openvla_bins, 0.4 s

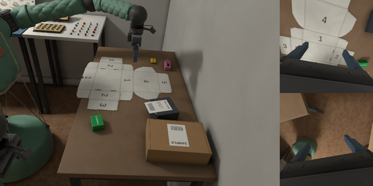R -385 243 632, -8 76 65, 1 65 -76, 110. L -26 -208 1115, -9 79 61, 3 61 -79, 110. Base. Camera 704, 9 -79 -60

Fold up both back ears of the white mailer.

133 126 138 133 128 128 255 128 128 128 128 128 128 255 128 128 128
